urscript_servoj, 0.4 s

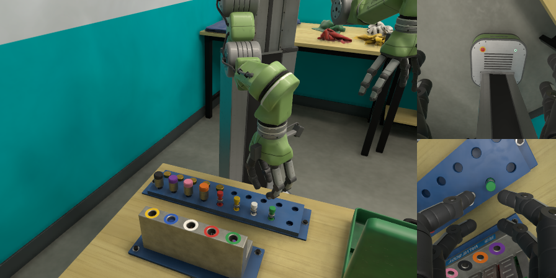R joints 17 -7 25 85 134 135 103, 432 -286 125, -2 8 -100, 98 20 0, 24, tips 18 -20 146, 18 20 147, -18 20 146, -18 -20 147. L joints -18 -47 89 73 115 154 -137, 374 103 283, 0 0 -100, 0 -100 0, 126, tips 18 74 147, 18 -74 147, -18 -74 147, -18 74 147. Torso joints 787. Base. Camera 904 -634 595, -79 33 -51, 39 92 -1
servoj([0.2956, -0.1203, 0.4415, 1.4902, 2.3413, 2.3512, 1.7930]) # right
rq_move(206) # right
set_thumb([0.018, -0.020, 0.146]) # right
set_index([0.018, 0.020, 0.147]) # right
set_middle([-0.018, 0.020, 0.146]) # right
set_ring([-0.018, -0.020, 0.147]) # right
servoj([-0.3115, -0.8234, 1.5598, 1.2702, 2.0046, 2.6855, -2.3958]) # left
rq_move(0) # left
set_thumb([0.018, 0.074, 0.147]) # left
set_index([0.018, -0.074, 0.147]) # left
set_middle([-0.018, -0.074, 0.147]) # left
set_ring([-0.018, 0.074, 0.147]) # left
set_torso([0.787])
set_base([0.000, 0.000, 0.0000])

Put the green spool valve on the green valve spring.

servoj([0.2141, -0.0780, 0.2871, 1.4498, 2.5147, 2.0893, 2.0329]) # right
set_thumb([0.018, -0.020, 0.147]) # right
set_index([0.018, 0.019, 0.147]) # right
servoj([-0.3110, -0.8226, 1.5588, 1.2706, 2.0056, 2.6851, -2.3957]) # left
